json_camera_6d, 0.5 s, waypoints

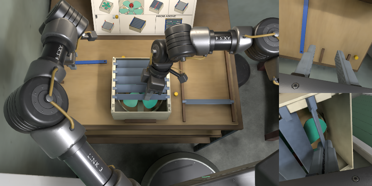R 27 11 959, -26 65 71, 1 74 -67, 1. L -225 -111 926, -2 31 95, 1 95 -31, 37. Base. Camera 1045, 1 -31 -95
{"right": {"position": [0.027, 0.011, 0.959], "rotation": [0.967, 0.164, 0.196, 0.012, 0.738, -0.675], "gripper": 0.001}, "left": {"position": [-0.225, -0.111, 0.926], "rotation": [1.000, -0.008, 0.021, 0.014, 0.950, -0.313], "gripper": 0.037}, "base": [0.000, 0.000, 0.000]}

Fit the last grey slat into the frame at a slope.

{"right": {"position": [0.027, 0.000, 0.950], "rotation": [0.967, 0.163, 0.197, 0.012, 0.739, -0.674], "gripper": 0.012}, "left": {"position": [-0.224, -0.111, 0.926], "rotation": [1.000, -0.008, 0.021, 0.014, 0.950, -0.313], "gripper": 0.037}, "base": [0.000, 0.000, 0.000]}
